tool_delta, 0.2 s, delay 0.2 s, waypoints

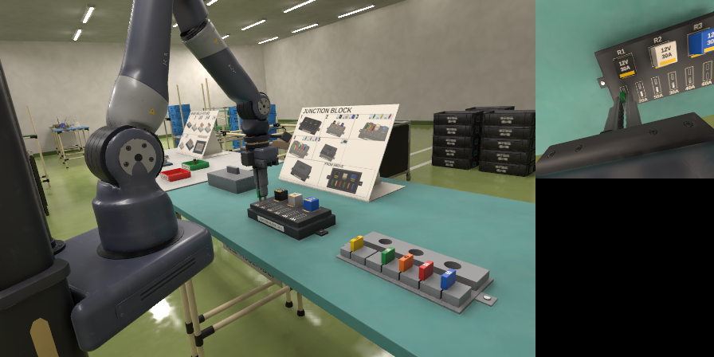R -38 247 821, 0 100 0, 59 0 -81, 7. Base. Camera 1173, -2 25 97, 100 9 0

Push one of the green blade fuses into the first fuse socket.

R500501507501501500493 B500500500
